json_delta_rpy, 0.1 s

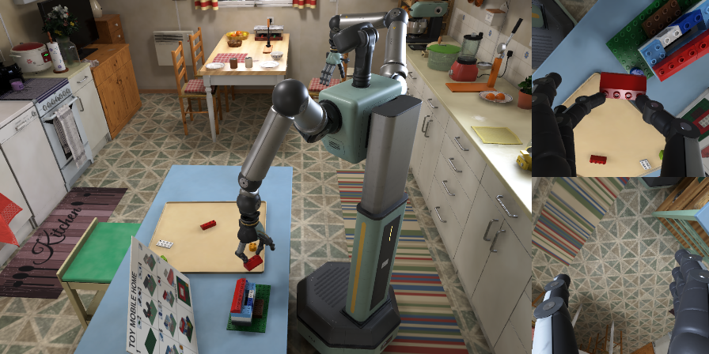R 528 -390 395, 0 0 -100, 0 100 0, 126, tips 0 -75 145, 23 74 147, 0 74 147, -23 74 147. L 5 608 146, 0 1 -100, -3 100 1, 37, tips 0 28 145, 23 -78 145, 0 -27 146, -23 -78 145. Base. Camera -769 1164 1112, 64 -52 -56, -65 -76 -3

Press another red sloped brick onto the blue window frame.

{"left": {"position": {"x": -13.2, "y": 14.4, "z": 2.4}, "rotation": {"roll": -0.1, "pitch": 0.2, "yaw": 7.8}, "grip": 0.18}}
